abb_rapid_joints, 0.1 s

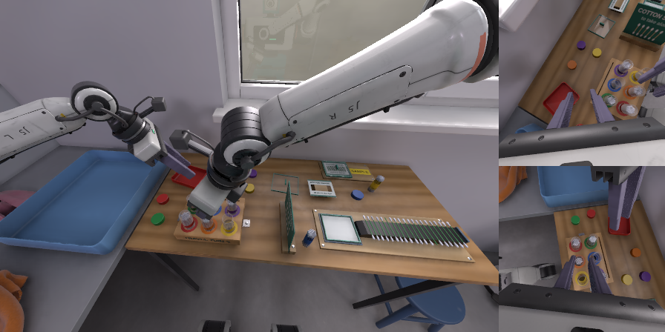R joints 124 4 -116 110 -76 37 32, 370 120 132, 15 40 -91, 93 -37 0, 31. L joints 82 60 -77 106 -86 73 -13, 502 211 126, 23 -36 -90, -84 -54 0, 42. Torso joints 277. Base. Camera 152 4 489, 72 3 -70, 5 -100 0
T_ROB_R: MoveAbsJ [124.2,4.3,-116.3,110.2,-76.3,37.2,31.5], vmax, fine, tool0;
T_ROB_R: g_MoveTo 31.2;
T_ROB_L: MoveAbsJ [82.3,60.3,-76.7,106.2,-86.4,72.8,-12.8], vmax, fine, tool0;
T_ROB_L: g_MoveTo 42.0;
Set_torso [276.8];
Set_base [0.0,0.0,0.0];

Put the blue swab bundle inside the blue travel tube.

T_ROB_R: MoveAbsJ [126.4,12.5,-115.8,113.3,-72.4,40.1,25.6], vmax, fine, tool0;
T_ROB_L: MoveAbsJ [82.5,59.7,-76.7,106.6,-86.7,73.1,-12.3], vmax, fine, tool0;
